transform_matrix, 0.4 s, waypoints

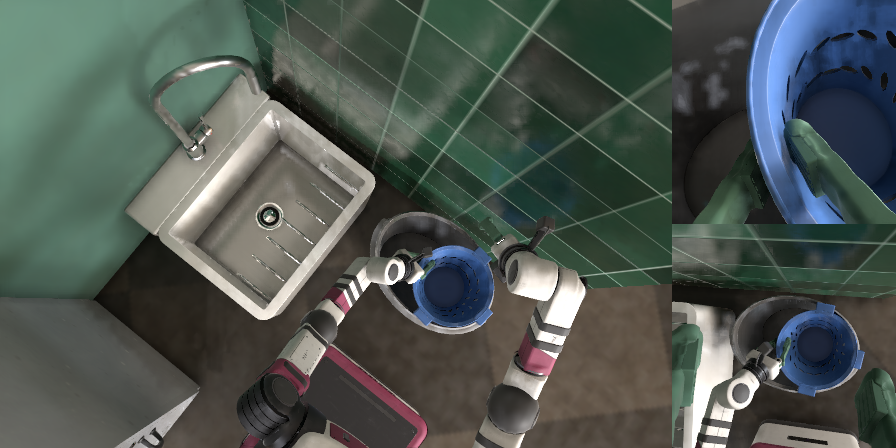R 602 38 749, 31 14 -94, -17 -96 -20, 100. L 560 97 260, 53 -41 -74, -26 -91 32, 4. Camera 297 239 1917, 11 7 -99, 62 -79 1
right matrix: 0.934 -0.169 0.314 0.602 -0.223 -0.964 0.144 0.038 0.278 -0.205 -0.938 0.749; gripper: 0.100
left matrix: 0.810 -0.255 0.529 0.560 -0.018 -0.911 -0.413 0.097 0.587 0.325 -0.742 0.260; gripper: 0.004

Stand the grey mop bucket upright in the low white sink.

right matrix: 0.934 -0.170 0.314 0.602 -0.223 -0.964 0.144 0.038 0.278 -0.204 -0.939 0.749
left matrix: 0.807 -0.099 0.582 0.546 0.133 -0.930 -0.342 0.116 0.575 0.354 -0.737 0.413; gripper: 0.000
